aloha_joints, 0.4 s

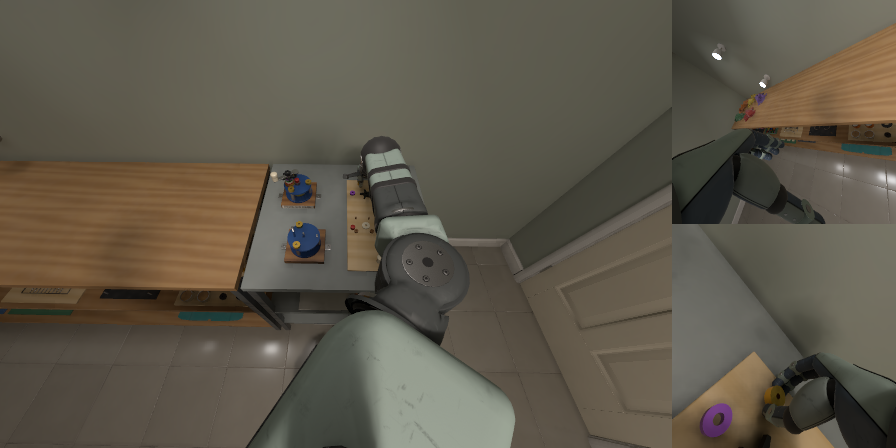R joints 88 51 -10 49 -6 -3 10, 426 -702 27, 0 0 -100, 57 -82 0, 18, tips 13 22 104, 20 54 105, 6 53 106, -8 35 49. L joints 151 49 52 106 68 -10 -37, 511 276 422, 0 0 -100, -100 0 0, 81, tips 13 10 103, 18 -89 104, 3 -89 105, -11 -90 102. Torso joints 811. Base. Head -54 55. Camera 97 -60 733, 33 -46 -82, -81 -59 0
[2.635, 0.858, 0.913, 1.844, 1.179, -0.171, -0.641, 1.00, 0.013, 0.010, 0.103, 0.018, -0.089, 0.104, 0.003, -0.089, 0.105, -0.011, -0.090, 0.102, 1.538, 0.894, -0.166, 0.853, -0.111, -0.048, 0.177, 0.23, 0.013, 0.022, 0.104, 0.020, 0.054, 0.105, 0.006, 0.053, 0.106, -0.008, 0.035, 0.049, 0.811, 0.000, 0.000, 0.000, -0.945, 0.961]

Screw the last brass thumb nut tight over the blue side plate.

[2.635, 0.860, 0.912, 1.844, 1.179, -0.171, -0.642, 1.00, 0.013, 0.010, 0.103, 0.018, -0.089, 0.104, 0.003, -0.089, 0.105, -0.011, -0.090, 0.102, 1.912, 0.843, -0.356, 1.266, -0.056, 0.115, 0.079, 0.04, 0.013, 0.029, 0.103, 0.020, 0.051, 0.105, 0.005, 0.048, 0.104, -0.008, 0.035, 0.049, 0.811, 0.000, 0.000, 0.000, -0.944, 0.961]
